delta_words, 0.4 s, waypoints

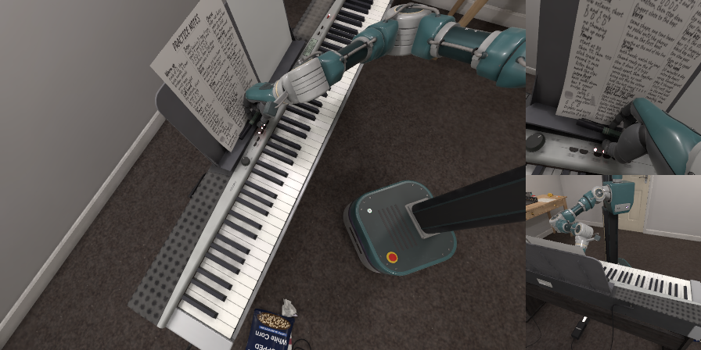R -47 593 372, -20 97 -16, -77 -5 63, 12, tips 16 27 124, 16 64 125, 7 45 65, -10 43 58, -22 41 53. Camera 623, -4 95 32, 100 4 0

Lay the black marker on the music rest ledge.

R up 4 close 2t500501500i500500500m500500500r500500500l501500500
